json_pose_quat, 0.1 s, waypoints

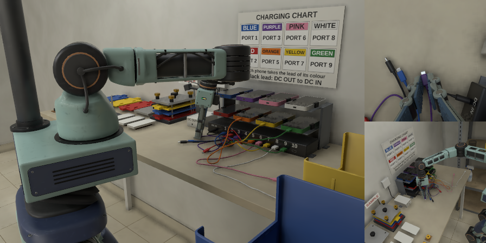R 507 294 22, -14 13 -98, 69 73 0, 11. Base. Camera -117 -689 417, 47 84 -28, 87 -50 -3
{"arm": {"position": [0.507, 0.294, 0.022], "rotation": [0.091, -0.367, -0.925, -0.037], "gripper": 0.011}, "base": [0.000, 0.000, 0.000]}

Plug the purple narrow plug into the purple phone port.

{"arm": {"position": [0.511, 0.280, 0.062], "rotation": [0.091, -0.461, -0.881, -0.050], "gripper": 0.000}}
